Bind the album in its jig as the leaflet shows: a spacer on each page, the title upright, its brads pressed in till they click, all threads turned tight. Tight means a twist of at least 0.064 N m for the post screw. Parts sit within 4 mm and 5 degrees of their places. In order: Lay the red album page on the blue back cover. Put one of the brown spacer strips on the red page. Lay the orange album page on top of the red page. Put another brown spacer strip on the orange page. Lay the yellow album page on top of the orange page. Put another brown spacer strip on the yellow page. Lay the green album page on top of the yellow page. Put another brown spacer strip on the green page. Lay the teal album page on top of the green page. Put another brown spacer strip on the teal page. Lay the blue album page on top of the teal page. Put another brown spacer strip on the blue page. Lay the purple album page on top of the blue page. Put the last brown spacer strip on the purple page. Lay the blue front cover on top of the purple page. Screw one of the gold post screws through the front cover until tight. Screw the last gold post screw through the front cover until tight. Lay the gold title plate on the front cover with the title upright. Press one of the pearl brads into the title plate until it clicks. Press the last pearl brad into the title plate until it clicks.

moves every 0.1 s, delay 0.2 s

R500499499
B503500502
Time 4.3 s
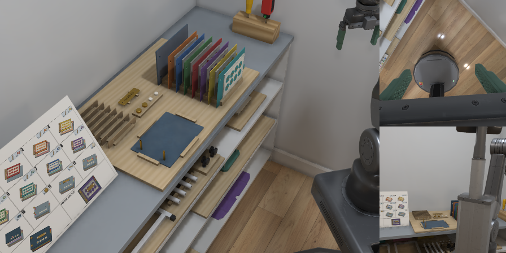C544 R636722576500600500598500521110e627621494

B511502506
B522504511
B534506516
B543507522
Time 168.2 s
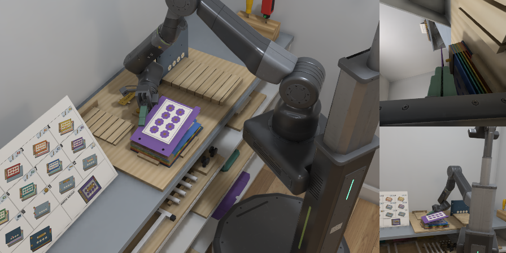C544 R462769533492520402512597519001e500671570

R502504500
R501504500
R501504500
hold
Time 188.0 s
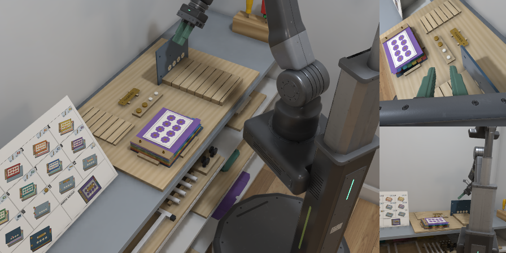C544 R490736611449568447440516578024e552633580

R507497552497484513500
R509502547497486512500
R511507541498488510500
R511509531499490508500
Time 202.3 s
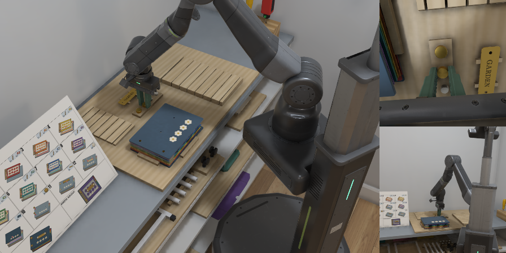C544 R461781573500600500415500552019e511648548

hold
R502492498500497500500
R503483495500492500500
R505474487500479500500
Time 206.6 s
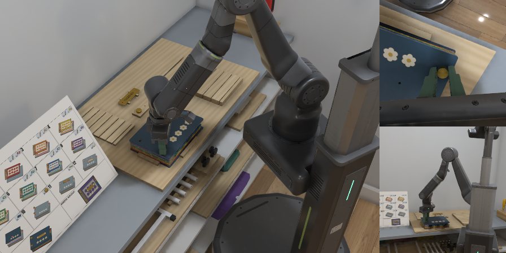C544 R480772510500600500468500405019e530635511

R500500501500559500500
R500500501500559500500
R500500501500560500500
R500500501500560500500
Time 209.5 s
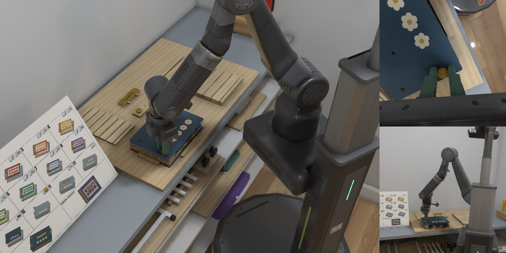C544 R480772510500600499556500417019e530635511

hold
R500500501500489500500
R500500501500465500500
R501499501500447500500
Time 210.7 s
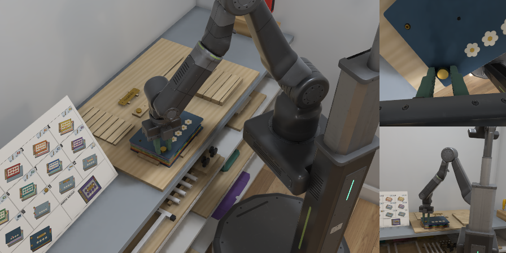C544 R480772510500600500576500565026e530635511

R501500501500440500500
R501500501500440500500
R501499501500441500500
R500499500500441500500
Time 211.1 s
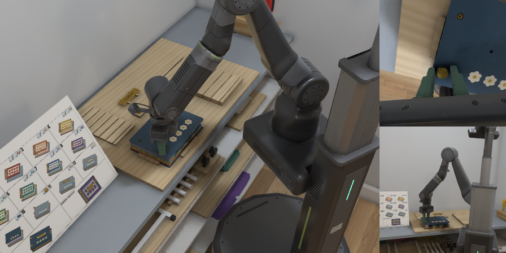C544 R480772510500600500507500600026e530635511

R500499501500440500500
R501500501500440500500
R501500500500440500500
R501500500500440500500
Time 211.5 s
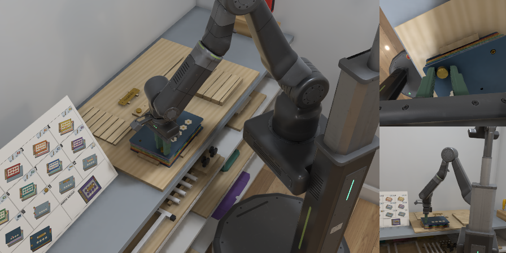C544 R480772510500600500419500559026e530635512

R501499501500441500500
R501499501500441500500
R500499501500440500500
R500500500500440500500
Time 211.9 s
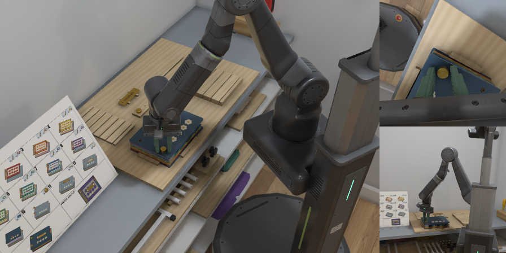C544 R481772510500600500403500474026e530635511

R501500500500440500500
R501499500499440500500
R501499501499440500500
R501499501500452501495
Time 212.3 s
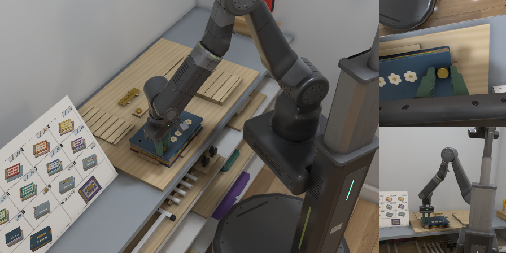C544 R481772510500600500460500408026e530635511

R501499501500475501500
hold
R500500501500500500495
hold
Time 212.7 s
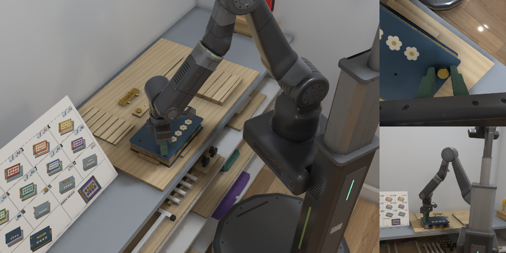C544 R481772510500600500515500401021e530635511

R500500501500500500495
hold
R500500501500500500495
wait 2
R500500501500526500500
R500500501500551500500
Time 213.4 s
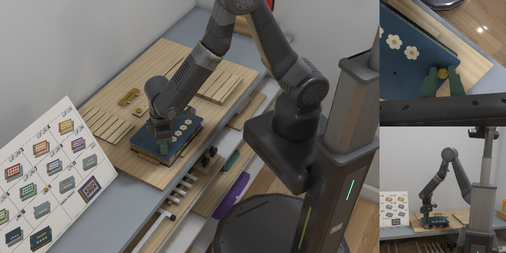C544 R481772510500600500515500401019e530635511

R500500501500559500500
R500500501500560500500
R500500502500560500500
R500500502500560500500
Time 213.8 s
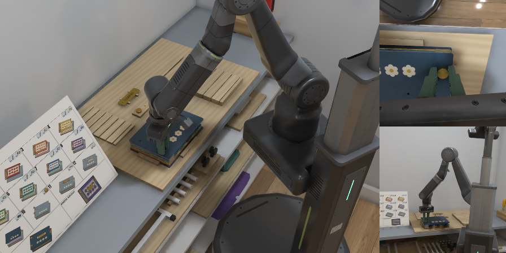C544 R481772510500600500439500421019e530635511

R501500502501560500500
R501500502501561500500
R501500502500561500500
R501500502500560500500
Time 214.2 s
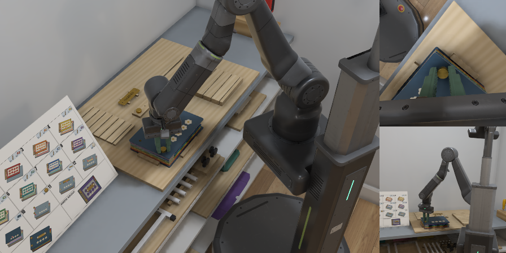C544 R480772509500600500400500498019e530635511

R501500502500560499500
R501500502500560499500
R501500502501561500500
R501500502501560500500
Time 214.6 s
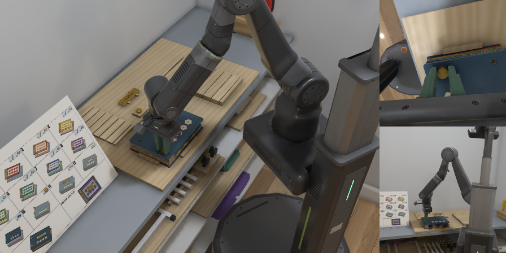C544 R480772510500600499436500577019e530635512

R502500502500560500500
R502500501500561500500
R502500501500561499500
R502500501500560499500
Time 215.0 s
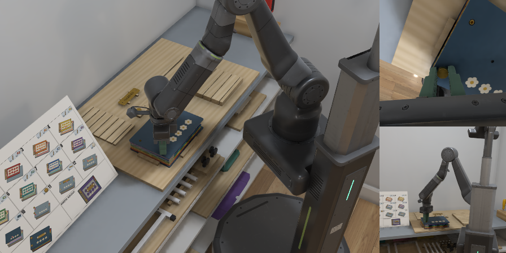C544 R480772510499600500520500598019e530635511

R502500501500560500500
R501500501500560500500
R501500501500560500500
R501500501500560500500
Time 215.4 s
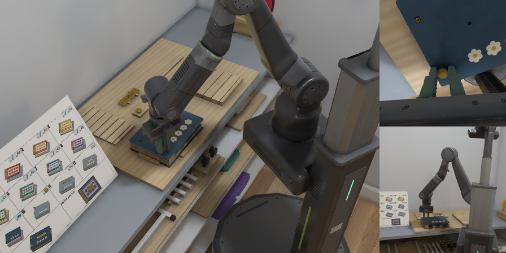C544 R480772510500600500589500545019e530635511

R501500501500560500500
R501500501500560500500
R501500501500559500500
R501500501500555500500
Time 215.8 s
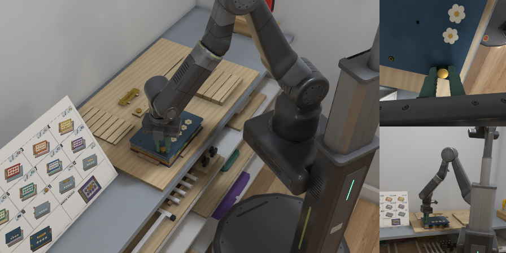C544 R481772510500600500591500458019e530635512

R501500501500535500500
R500500501500513500500
hold
hold
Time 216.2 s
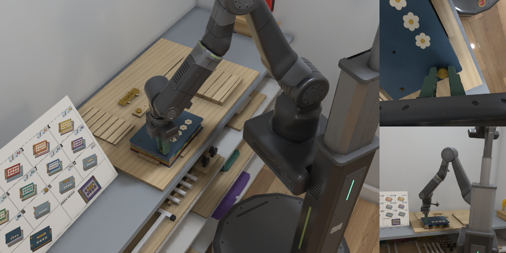C544 R481772510500600500557500418019e530635512

R500500501500500500510
R500500501500500500507
hold
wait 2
R501500500
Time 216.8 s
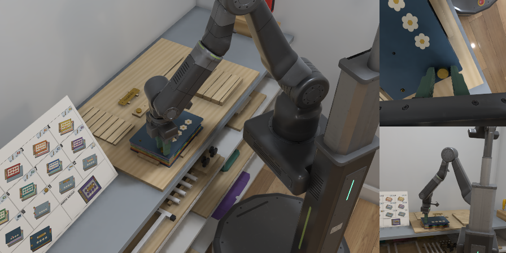C544 R480772510500600500556500417026e529635512

R501500500500495500500
R501499500500475500500
R501499501500453501500
R501499501500442500500
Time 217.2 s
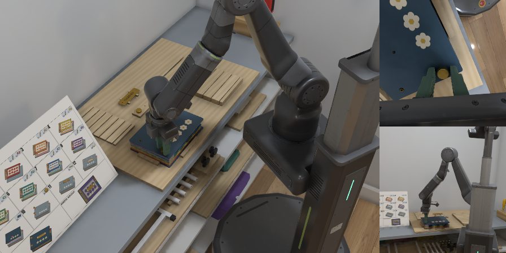C544 R480772510500600500569500427026e529635511

R501500500500440500500
R500500500499440500500
R501500501500441500500
R501499501500441500500
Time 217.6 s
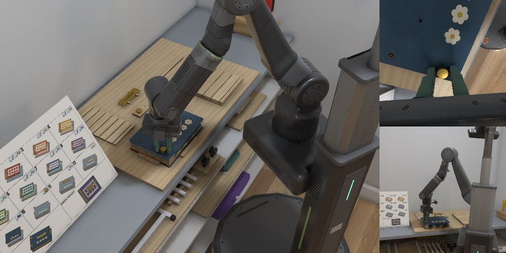C544 R480772510500600500600500507026e530635511

R501499500500440500500
R500499501500440500500
R500500501500440500500
R501500501500440500500
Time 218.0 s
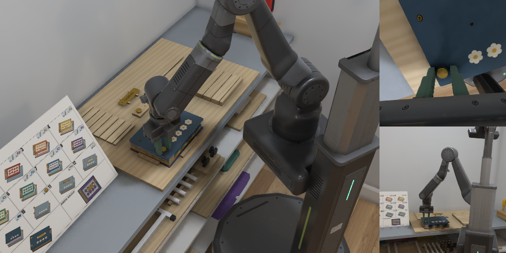C544 R481772510500600500557500582026e530635511

R501500500500440500500
R501499500500441500500
R500499500500441500500
R500499501500440500500
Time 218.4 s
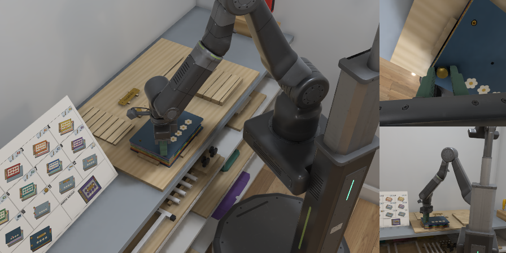C544 R481772510500600500482500598026e530635511

R501500501500440500500
R501500501500440500500
R501500500500440500500
R501499500500441500500
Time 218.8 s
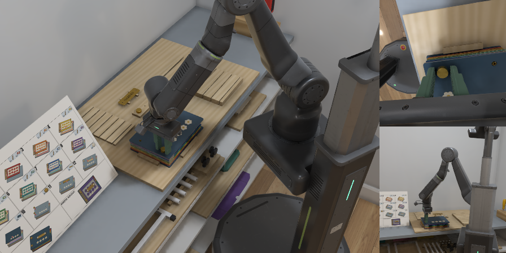C544 R481772510500600500407500537026e529635511

R501499501500441500500
R500499501500440500500
R500500501500440500500
R501500500499440500500
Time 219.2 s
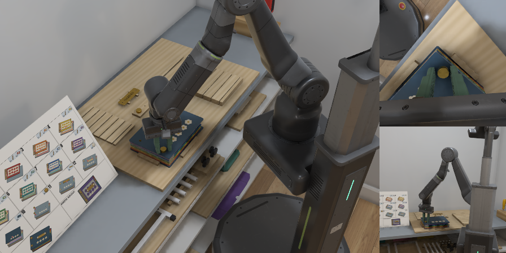C544 R481772510500600500413500451026e530635511

R501499500499440500500
R500499501500440501500
R500500501500445501495
R501500500500465500500
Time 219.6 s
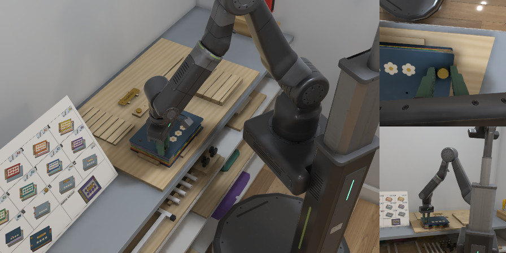C544 R480772510500600500473500404026e529635511

hold
hold
hold
R501499501499500500495
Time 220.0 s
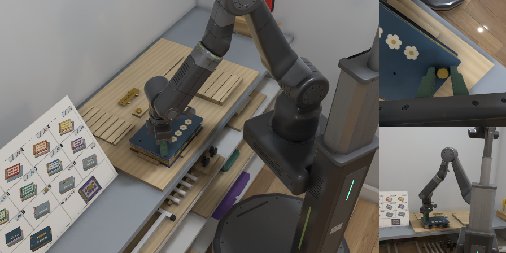C544 R480772510500600500515500401021e530635511

hold
R501499501500500500500
R501499501500500500495
hold
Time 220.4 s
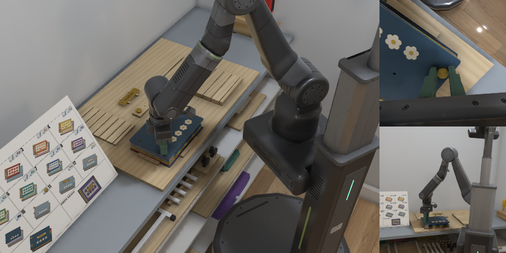C544 R480772510500600500515500401019e530635511

hold
R501500501500525500500
R501500501500550500500
R501500501500559500500
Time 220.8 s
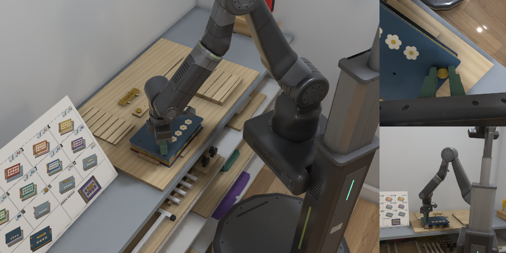C544 R480772510500600499501499400019e530635512

R501500501500559500500
R501501501500560499500
R501501501500560499500
R501500501500560500500
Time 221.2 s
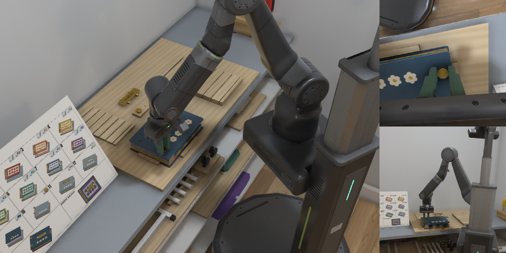C544 R480772510500600499423499437019e529635511

R501500501500560500500
R501500501500560499500
R501501501500560499500
R501500501500559500500
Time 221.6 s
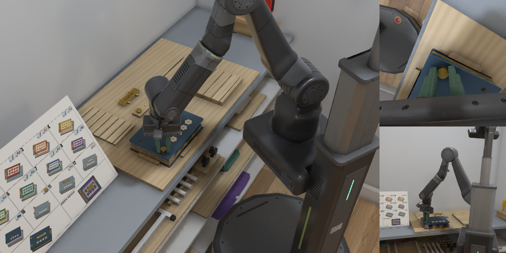C544 R480772510500600499401500510019e530635512

R501500501500559500500
R501500501500560499500
R501500501500560499500
R501500501500560500500
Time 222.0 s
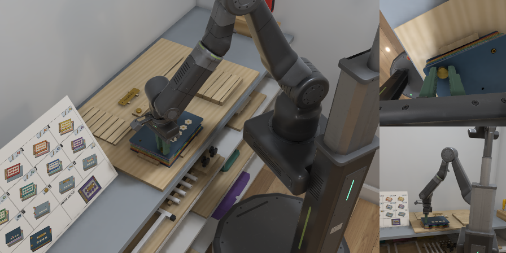C544 R480772510499600500445500584019e530635511

R501500501500560500500
R501500501500560500500
R501500501500559500500
R501500501500559500500
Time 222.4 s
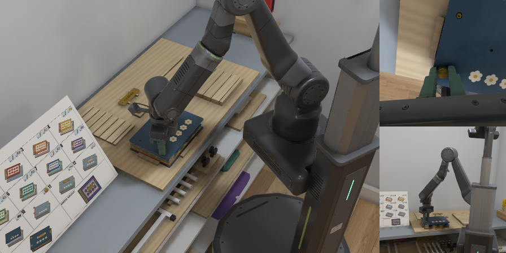C544 R480772510500600500542500591019e529635511

R501500501500560500500
R501500501500560500500
R501500501500560500500
R501500501500560500500
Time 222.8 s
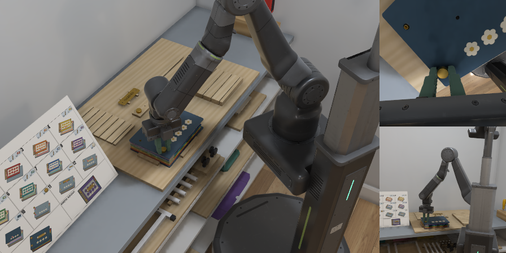C544 R480772510500600500597500524019e529635511

R501500501500560500500
R501500501500560500500
R501500501500555500500
R501500501500535500500
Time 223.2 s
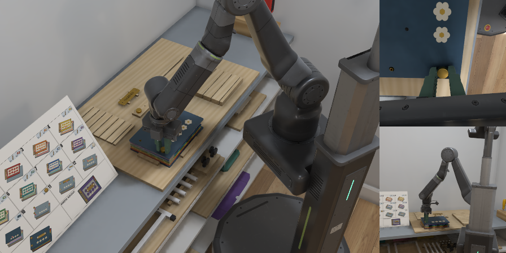C544 R480772510500600500579500439019e529635511

hold
hold
R501500501500500500500
hold
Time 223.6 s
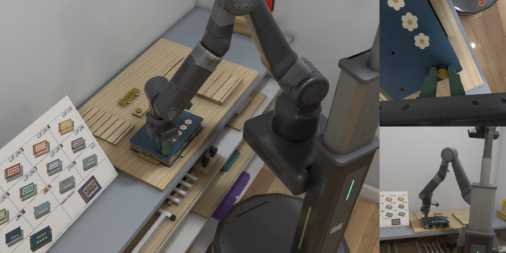C544 R481772510500600500557500418019e529635511

hold
R501500501500500500510
R501500501500500500507
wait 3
R500500500
R500500500500492500500
R500499500500470500500
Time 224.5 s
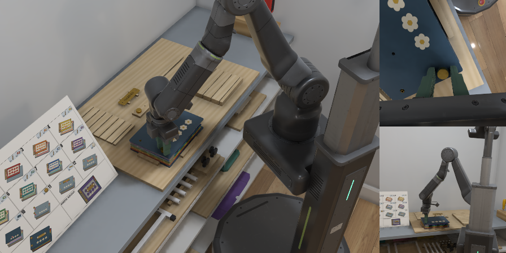C544 R481773510500600500557500418026e529635511

R500499501500450500500
R501499501500442500500
R501500501499441500500
R501500500499440500500
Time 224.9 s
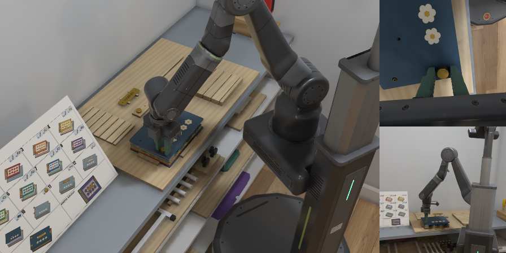C544 R480773510500600500585500447026e529635511

R500499500500440500500
R500499500500440501500
R501499501500440500500
R501500501500440500500
